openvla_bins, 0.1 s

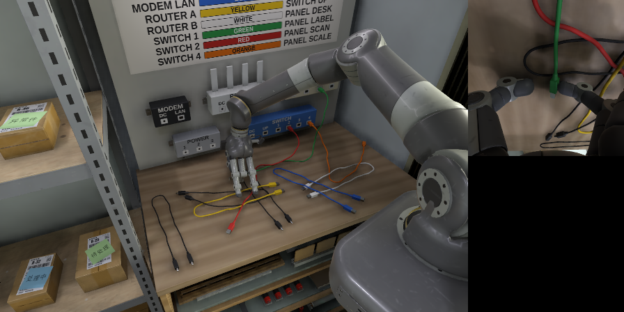R 3 71 1091, -9 85 52, 34 52 -79, 34, tips 0 -30 158, 30 125 157, 0 28 160, -30 122 159. Base. Camera 711, -4 -81 -59

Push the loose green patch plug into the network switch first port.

127 126 128 128 128 128 57 128 128 128 128 128 128 128 128 128 128 128 128 128 128 128
